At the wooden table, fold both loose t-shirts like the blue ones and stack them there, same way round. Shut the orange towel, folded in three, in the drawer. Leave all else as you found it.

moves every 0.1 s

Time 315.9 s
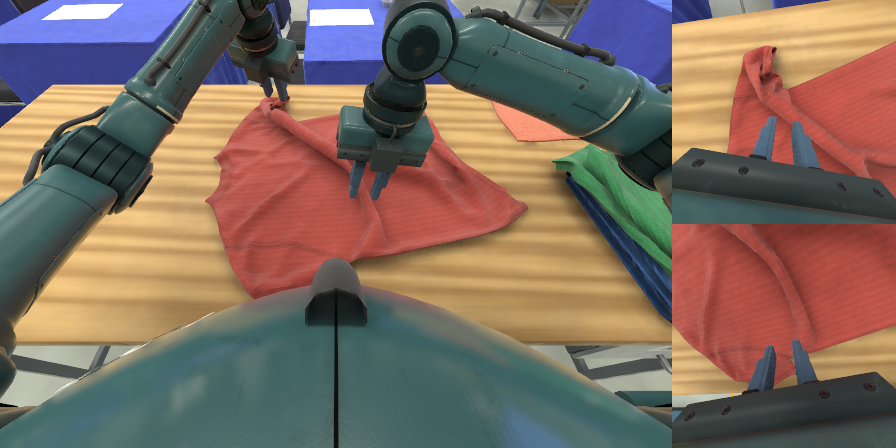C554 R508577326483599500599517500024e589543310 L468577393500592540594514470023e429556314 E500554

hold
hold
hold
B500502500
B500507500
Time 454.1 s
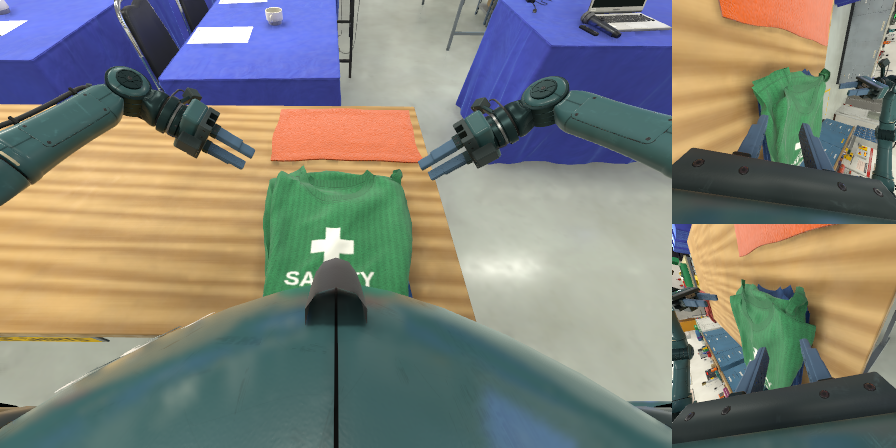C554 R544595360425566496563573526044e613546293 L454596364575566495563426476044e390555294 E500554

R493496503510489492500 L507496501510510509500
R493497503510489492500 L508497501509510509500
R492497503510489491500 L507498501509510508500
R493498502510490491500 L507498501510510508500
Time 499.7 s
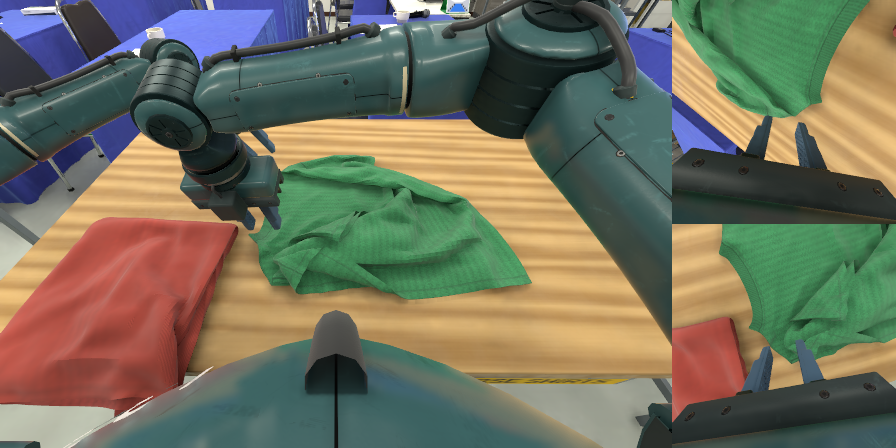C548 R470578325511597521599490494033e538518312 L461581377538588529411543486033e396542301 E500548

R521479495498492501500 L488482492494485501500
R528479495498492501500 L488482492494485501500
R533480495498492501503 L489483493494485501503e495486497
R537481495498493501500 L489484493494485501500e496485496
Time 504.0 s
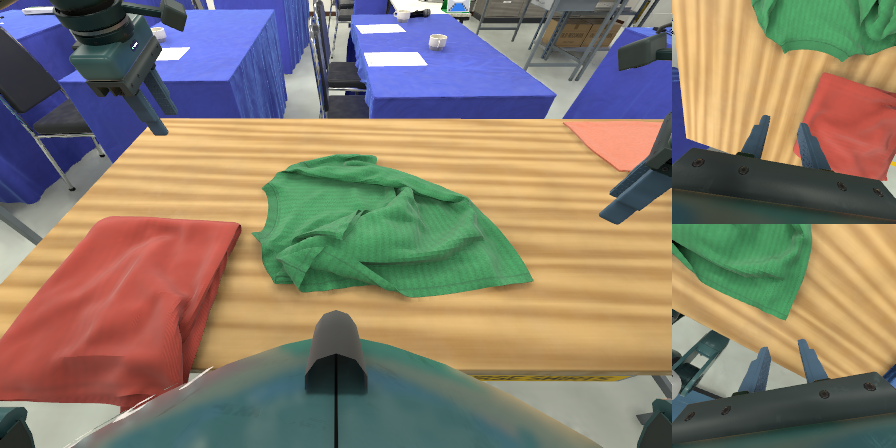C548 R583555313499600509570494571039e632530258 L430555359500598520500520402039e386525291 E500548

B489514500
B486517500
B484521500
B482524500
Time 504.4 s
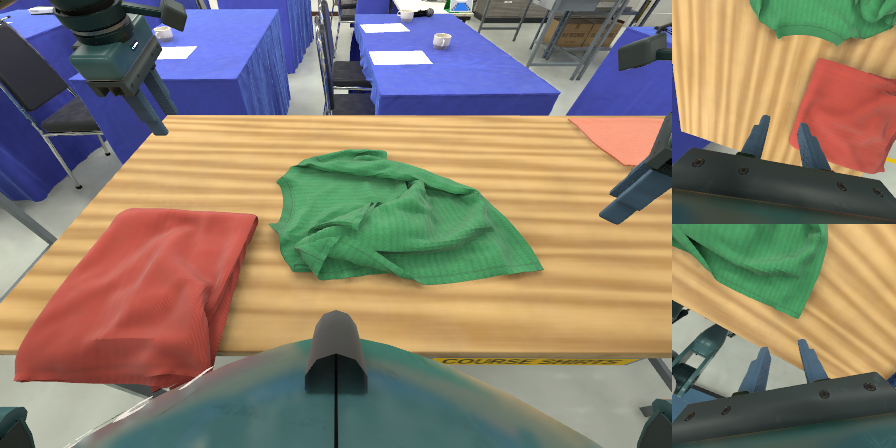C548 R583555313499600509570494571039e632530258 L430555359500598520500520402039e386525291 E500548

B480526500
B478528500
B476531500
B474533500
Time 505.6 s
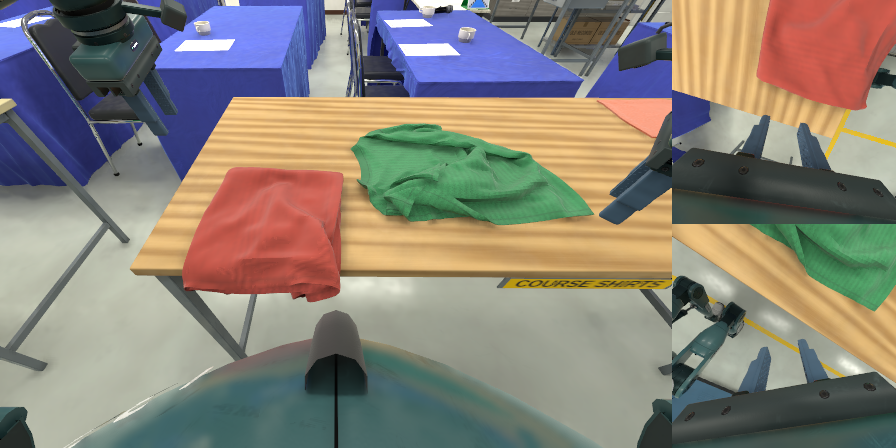C548 R583555313499600509570494571039e634530259 L430555359500598520500520402039e388525292 E500548

B472537500
B473536500
B474534500
B475532500
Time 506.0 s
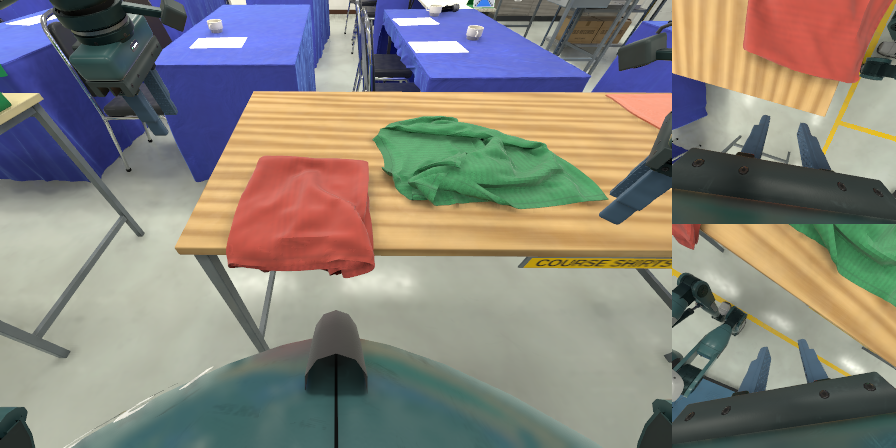C548 R583555313500600509570494571039e634530259 L430555359500598520500520402039e388525292 E500548

B477529500
B479527501
B481525501
B483522500
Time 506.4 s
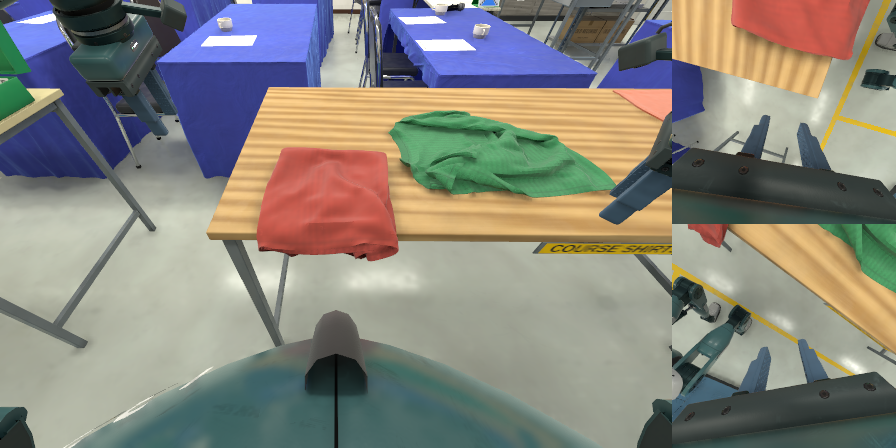C548 R583555313500600509570494571039e632530258 L430555359500598520500520402039e386525291 E500548

B485518500
B488515500
B491512500
B493509500
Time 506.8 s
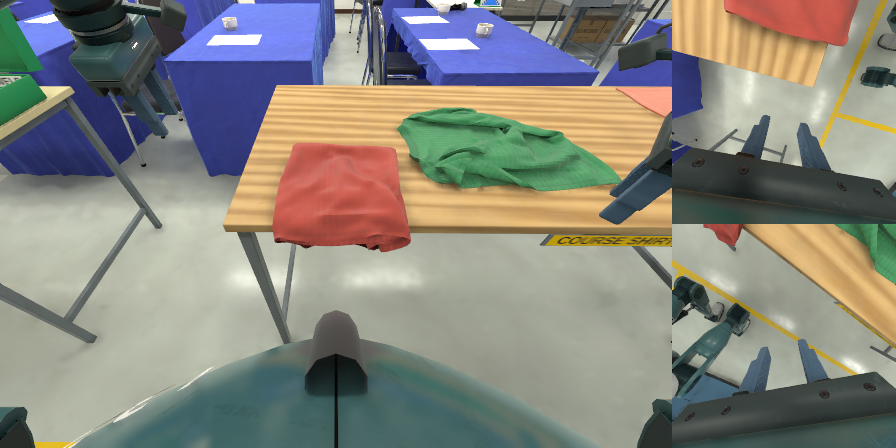C548 R583555313500600509570494571039e632530258 L430555359500598520500520402039e387525291 E500548

B496505500
hold
hold
hold
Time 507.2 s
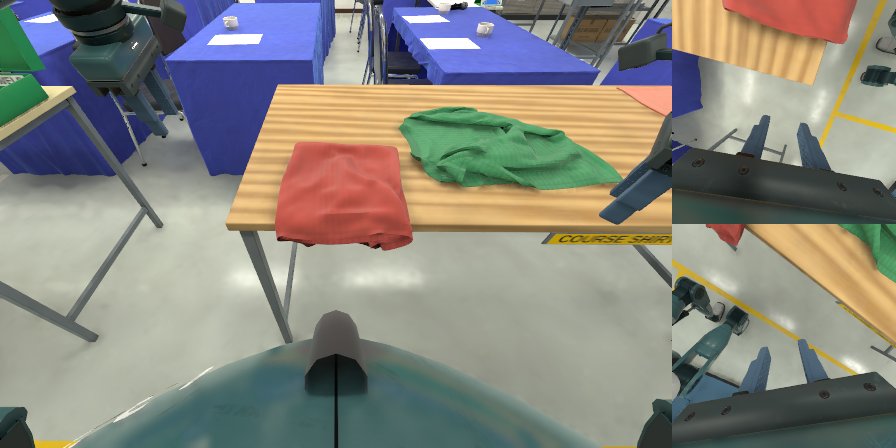C548 R583555313499600509570494571039e632530258 L430555359500598520500520402039e386525291 E500548

hold
hold
B494500499
B480500497
B466500496
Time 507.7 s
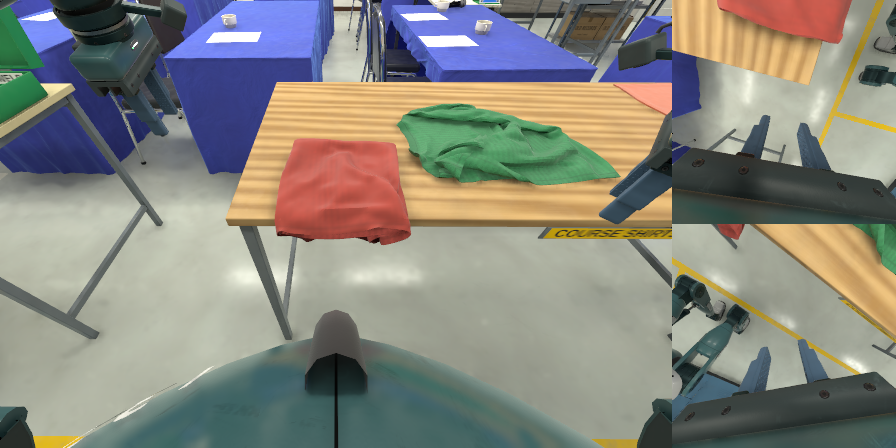C548 R583556313499600508570494571039e632530257 L430555358500598520500520402039e386524290 E500548

B459500495
B464500495
B477500497
hold
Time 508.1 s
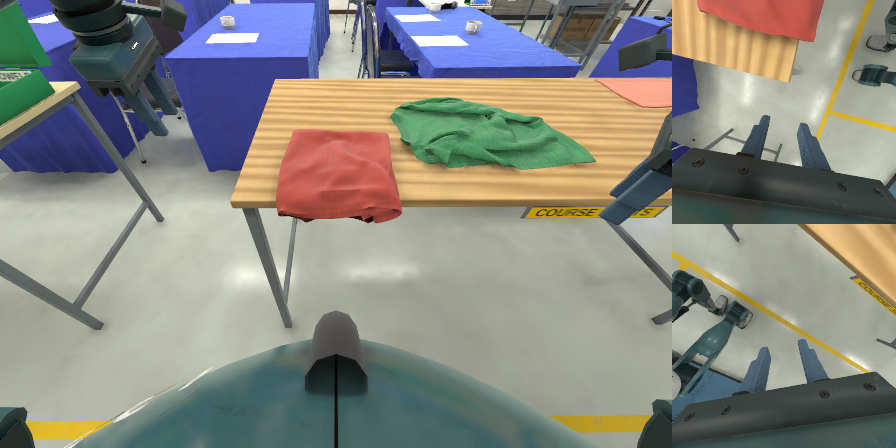C548 R583555313499600509570494571039e632530259 L430554359500598521500521402039e386525292 E500548

hold
hold
hold
hold
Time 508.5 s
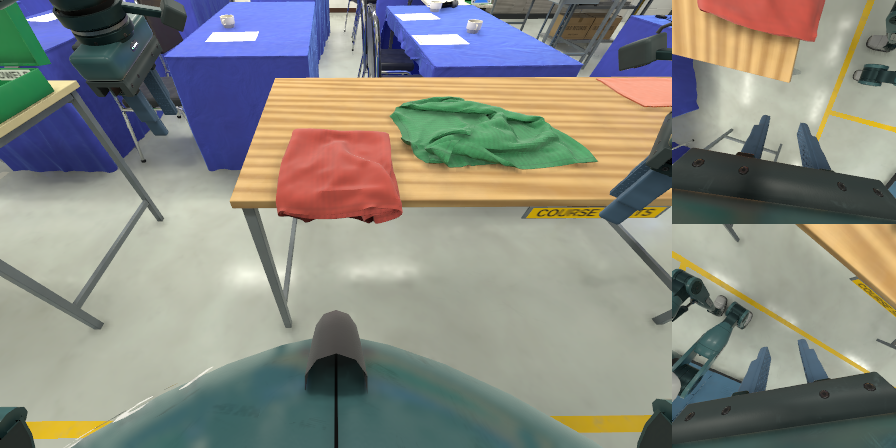C548 R583555313499600509570494571039e632530258 L430555359500598520500520402039e386525291 E500548

hold
R490511508505496498503 L507511493506500500503
R481521516511492497506 L513521484511500500506
R477524519513490497500 L515525481513499500500
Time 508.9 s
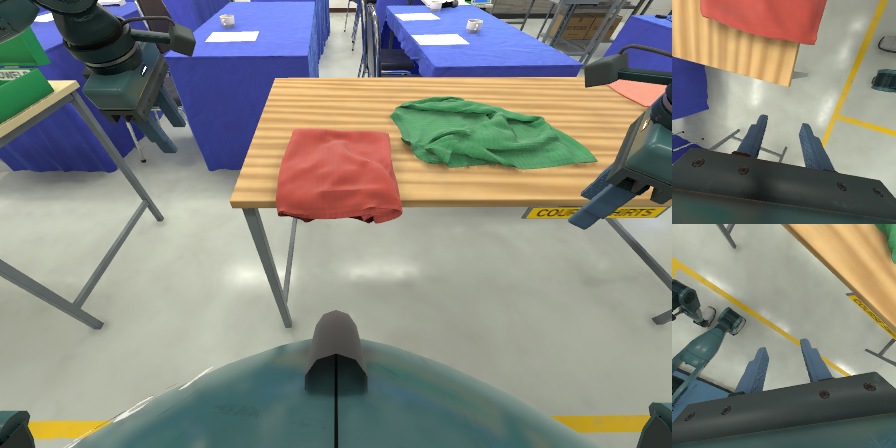C548 R578561318501598519565484575045e631530259 L434561354500595531500531405045e383527287 E500548

R478523519513490497500 L516524483513499500500
R478523518513491496500 L516524484513500500503
R478522517513491496505 L515524485513500500505
R478521515513490497500 L515523486512500500500
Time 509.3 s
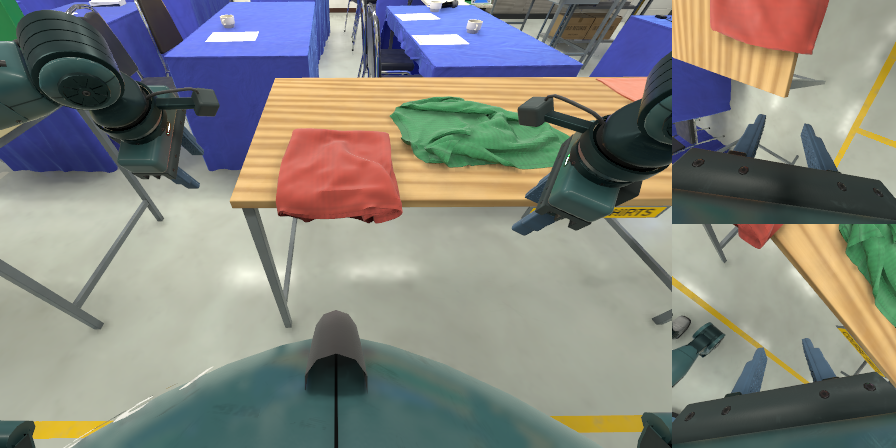C548 R568571325503592538552466578050e630532265 L441571347500587550501550413050e378533281 E500548

R479521514513490497503 L516521487512500501503
R480520514514491497500 L515520489513499501500
R480518513514491497500 L515520491513500500500
R480517511513491496500 L515519493513500500500
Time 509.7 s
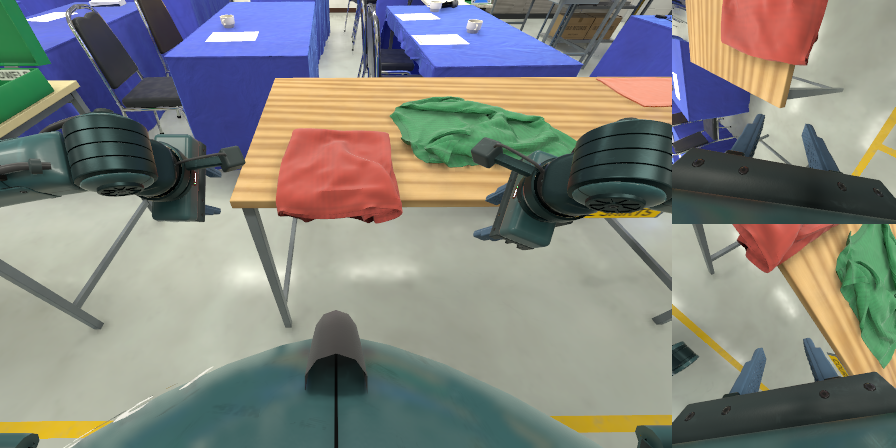C548 R560579330501584554540450577053e628535270 L447579343499577564500564423053e377538281 E500548

R480517509513492495504 L515518496513500500504
R480516509514493495500 L515517497512500500500
R480515509515495495500e487511522 L515517497512500500500e509515511
R481515508515496494500 L515516498512500500500
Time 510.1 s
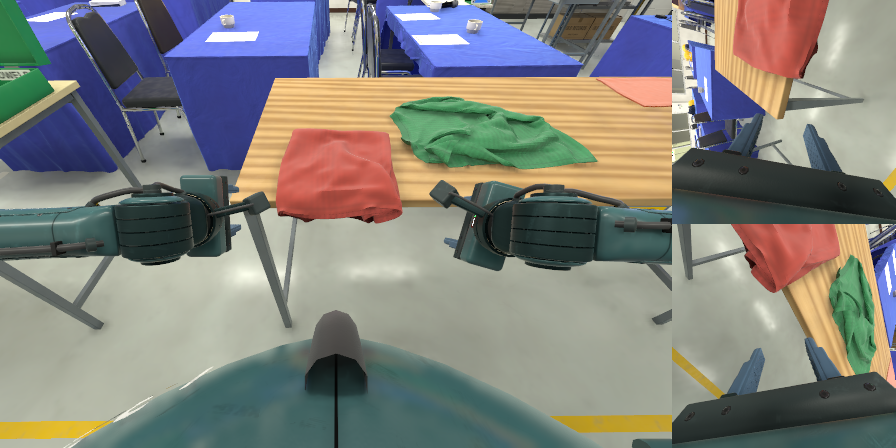C548 R550587335502569572527430566057e623541278 L455587341500562579501579438057e380545285 E500548

R481514508515496494500 L515515499512500500500
R481514507515496494500 L515515499512500501500
R482513507515496494504 L515515499513500501504
R482512506514496494500 L515514499513500500500
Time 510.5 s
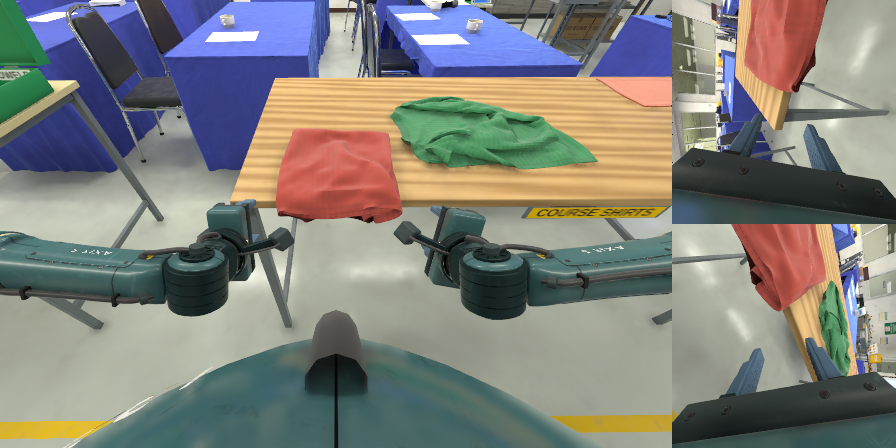C548 R542593338503551586516415550061e615549288 L462594340499546589500589454061e387554290 E500548

R482512505514496493504 L515513499512500500505
R482512505515495493500 L515513499512500500500
R482511504515495494500 L515513500512500500500
R482510502515496494500e478517513 L514512500512500500500
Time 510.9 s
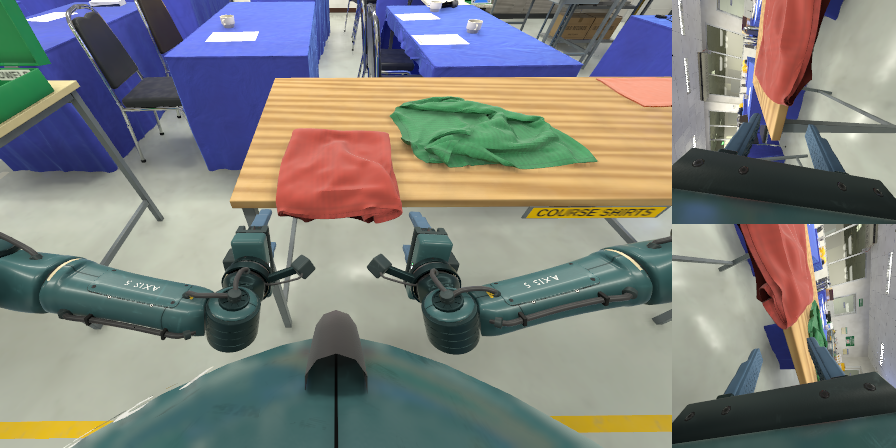C548 R534599340501531595505405530063e606559294 L468600339500529596500596471063e394564293 E500548

R484509501514496495500 L513510500511499500500
R490505501508498497500 L509506500507500500500
R497502500
hold
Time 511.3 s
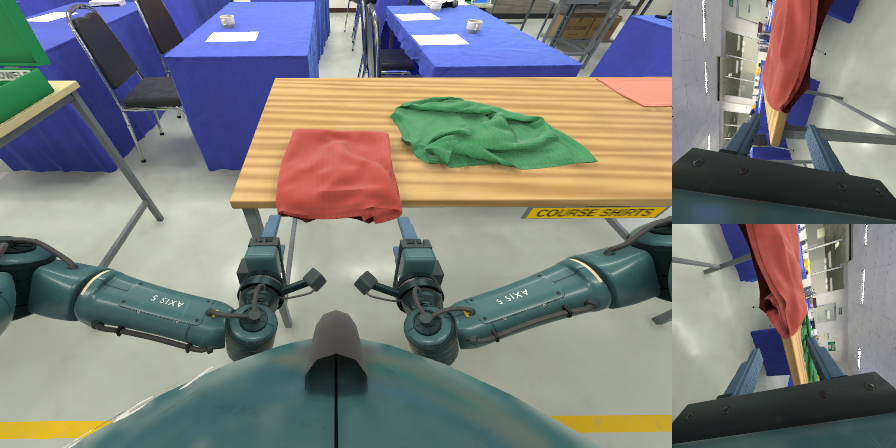C548 R530601340500521598500402521063e600563297 L472602339500521598500598479063e400570294 E500548

hold
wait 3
R501500500
hold
hold
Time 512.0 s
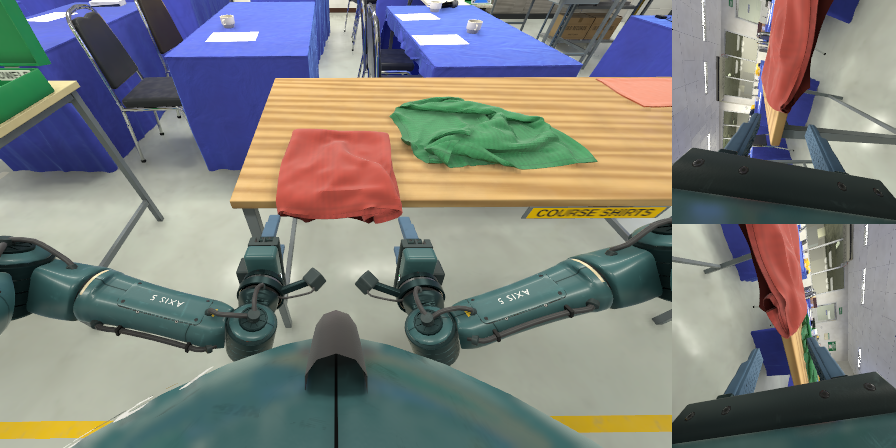C548 R530601340500521598500402521063e600563297 L471602339500521598500598479063e399570294 E500548

hold
R500506502507499500505e498512496 L500507501506499500505e506505502
R499513503513499500509e496524491 L500513503513499500509
R499515504515500500500e494528489 L501514505516500501500
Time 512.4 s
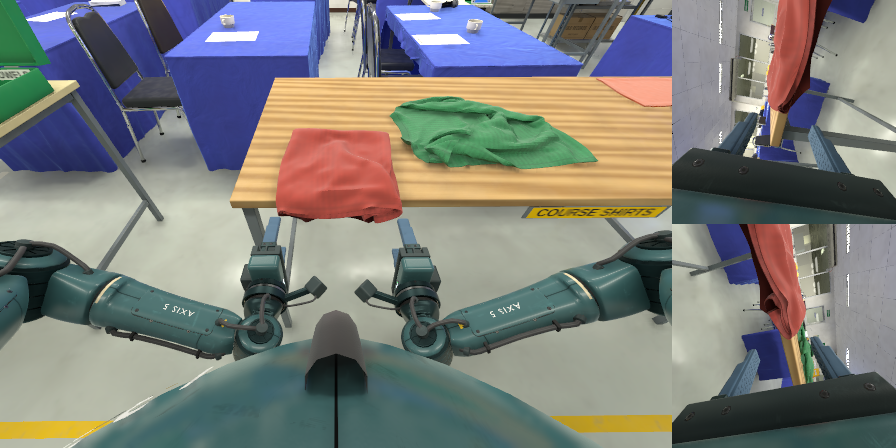C548 R530603340499512599500401512072e600568295 L471604340499511599500599489072e402572295 E500548

R500512505516500500503e493525489 L501512506515500501503e510517495
R500510507516499500500e492520493 L501509507515500500500e509518494
R499508509515499500503e491517495 L500507509515500500503e509516494
R499505511514500500500e490514497 L500505512515500500500e510513496
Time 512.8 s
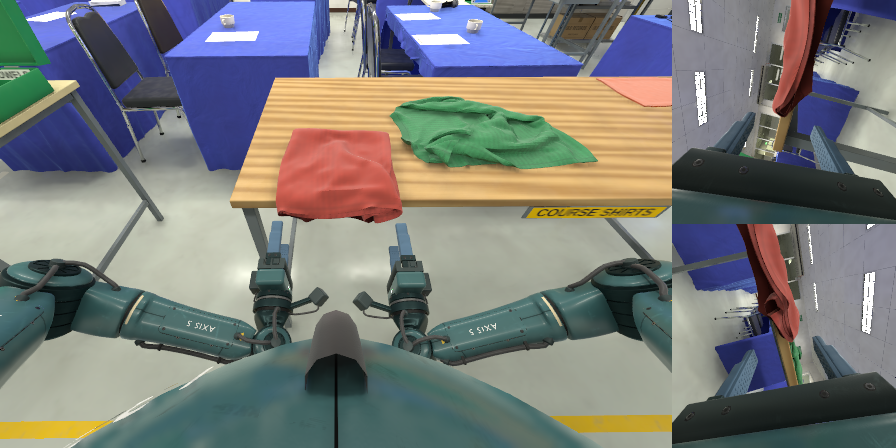C548 R530608344499488599500401488078e596577292 L472609343499488599500599512078e406579293 E500548

R499503514514500500500e490512498 L500503515514500500500e510511497
R500502521514500500500 L499501521513500500500
R500501524512500500500 L499500524512500500500
R500500516507499500500 L500500516508500500500
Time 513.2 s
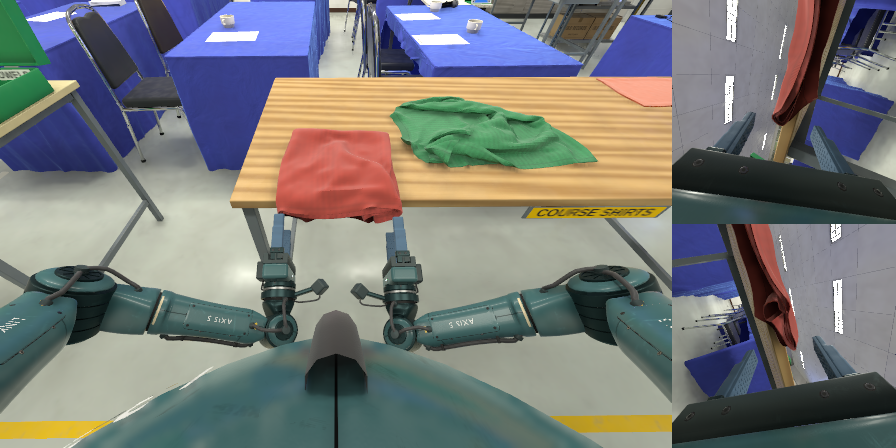C548 R530609353499466594500406466078e590581292 L472610352499466594500594534078e411583293 E500548

R500500505502500500503 L500500505502500500503
R499500500500500500500
hold
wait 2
R501499501 L500500501
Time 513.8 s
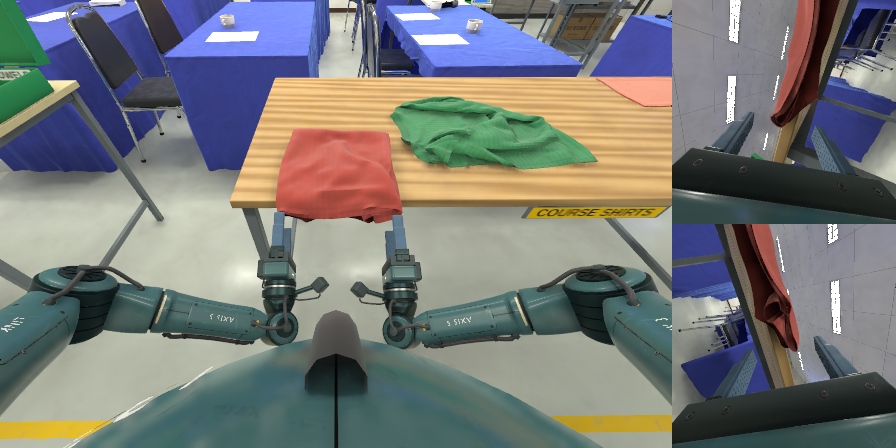C548 R530609354499466594500406466081e590582293 L472610353499466594500594534081e412583293 E500548

R500499503 L500499503
R500499505 L500498505
R499499506 L500498505
R500499506 L501499505
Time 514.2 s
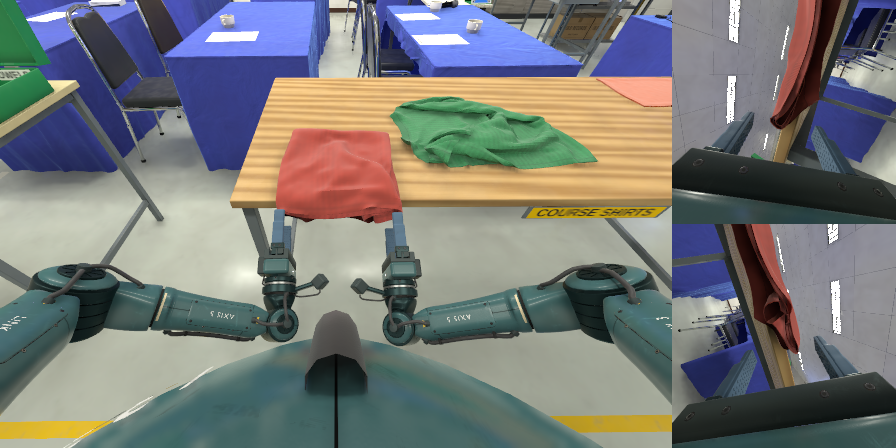C548 R530608355499466594500406466081e590581293 L472609355499466594500594534081e412582293 E500548

R500499506 L501499505501500500500
R500499506 L501498505
R499499505 L501498505
R499499505 L500498505
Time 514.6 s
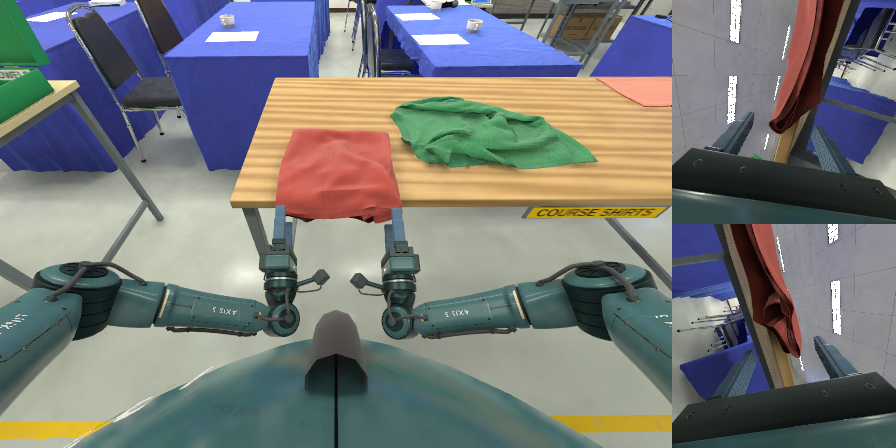C548 R530608358499466594500406466081e589581294 L472608357499465594500594535081e413582294 E500548

R500499506 L500498505
R500499506 L500499505
R500499505500501500497 L501498505500500501497
R500497504 L501496504
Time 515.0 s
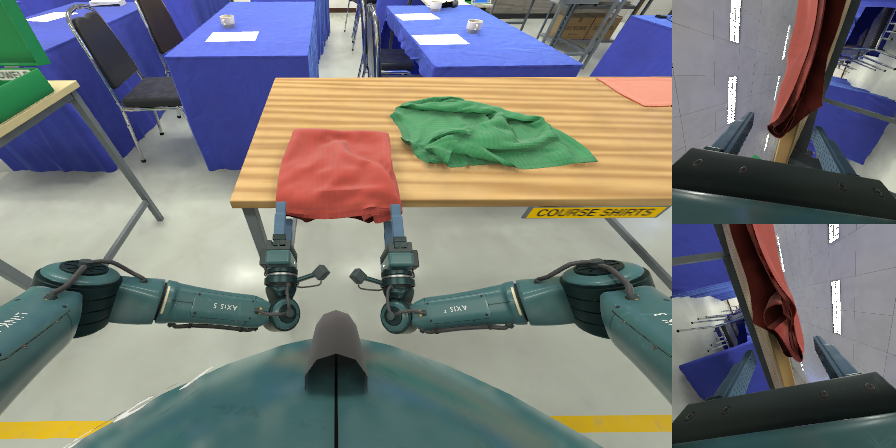C548 R529607360499466594500406466078e588581294 L472608359499465594499594535078e413582295 E500548

R500495503 L500495503
R500495502500500500496 L500495502500500500496
R500495501 L500495501
R500495501 L500495500
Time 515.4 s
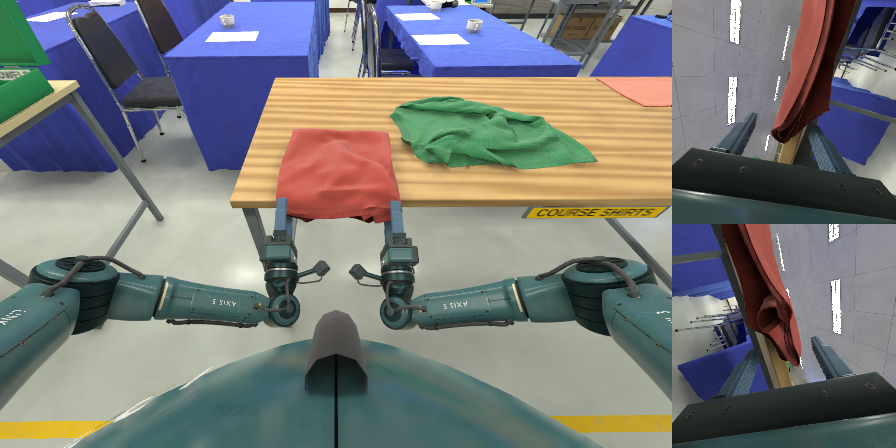C548 R529605361500466594500406466074e589580295 L472605360499465594499594535074e412581295 E500548

R500494501500500500492 L500494500500500500491
R500494500 L500494501
R500495500 L499495501499500500500
R500495501499500500500 L500495501
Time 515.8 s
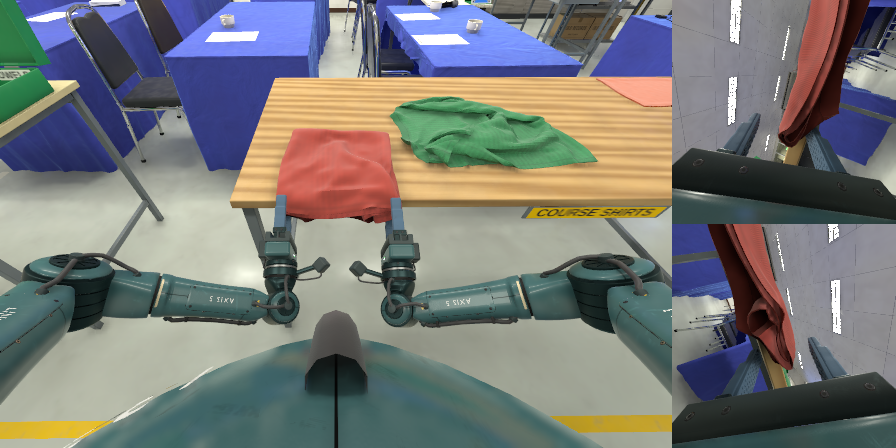C548 R529603362500466594500406466066e590579295 L472603360499466594499594534065e411579295 E500548

R500495502499500500488 L500495501499500500485
R500495502499500500500e502493503 L500496501499500500500
R500495501499500500500 L500496502499500500500
R500495501498500500500 L501495502498500499500
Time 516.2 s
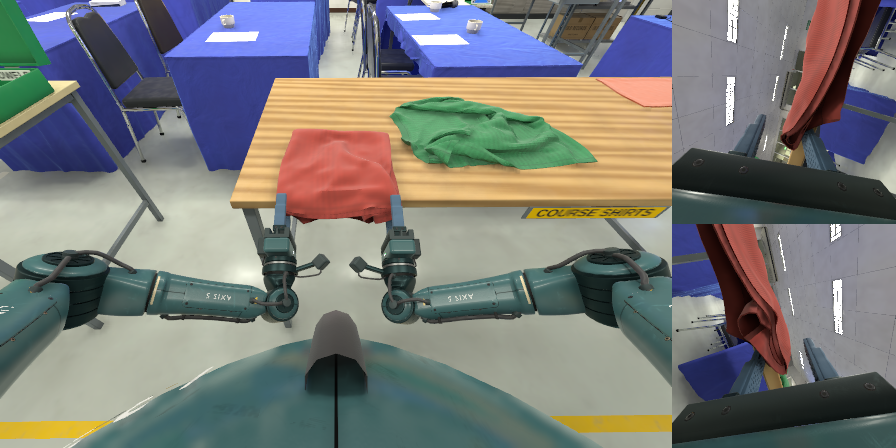C548 R529601362499467595500405467054e591577296 L472601361499467595499595533050e410578296 E500548

R500496501 L500496502
R500497501
L500499500
hold
